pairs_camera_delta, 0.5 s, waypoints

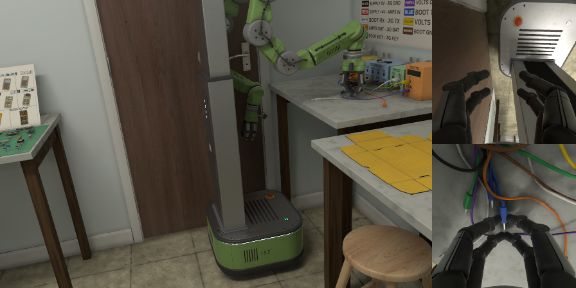R 594 -223 1658, 10 93 35, 83 11 -54, 5, tips 18 -10 146, 18 11 146, -18 5 147, -18 -4 147. L 169 -38 2077, -14 94 30, 19 33 -93, 50, tips 18 33 146, 18 -33 146, -18 -33 146, -18 33 146. Base. Camera 1305, -10 -93 -35

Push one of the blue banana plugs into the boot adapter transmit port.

R: position x=+0 y=+0 z=+0 rotation rx=-0.1 ry=+0.1 rz=+0.1 grip=-5 thumb thumb_x=+0 thumb_y=+28 thumb_z=-17 index index_x=+0 index_y=-40 index_z=-28 middle middle_x=+0 middle_y=-41 middle_z=-32 ring ring_x=+0 ring_y=+41 ring_z=-32 | L: position x=+0 y=+0 z=+0 grip=+1 thumb thumb_x=+0 thumb_y=+0 thumb_z=+0 index index_x=+0 index_y=+0 index_z=+1 middle middle_x=+0 middle_y=+0 middle_z=+1 ring ring_x=+0 ring_y=+0 ring_z=+1 | base forward=+0 left=+0 turn_left=+0.0
